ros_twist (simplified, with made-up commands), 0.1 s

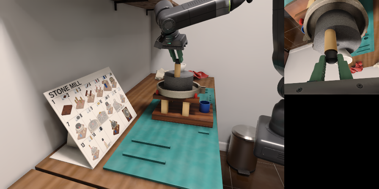R 531 72 1115, -5 -54 -84, 99 -10 0, 23. Camera 206 862 1258, 52 -78 -35, -84 -55 -2

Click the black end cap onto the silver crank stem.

twist: {linear: {x: -0.001, y: -0.013, z: -0.017}, angular: {x: 0.00, y: 0.00, z: 0.00}}
gripper: {position: 0.000}
